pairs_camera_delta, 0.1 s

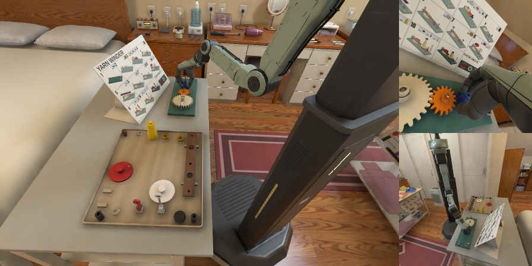R -82 -284 1094, -7 69 72, -86 -41 31, 35, tips 20 30 149, 31 84 150, 8 84 150, -13 49 74. Base. Camera 630, 5 -71 -70

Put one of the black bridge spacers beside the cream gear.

position x=+0 y=-1 z=+0 grip=+1 thumb thumb_x=+0 thumb_y=-2 thumb_z=+0 index index_x=+0 index_y=-1 index_z=+0 middle middle_x=+0 middle_y=-2 middle_z=+0 ring ring_x=+0 ring_y=-1 ring_z=+5 | base forward=+0 left=+0 turn_left=+0.0
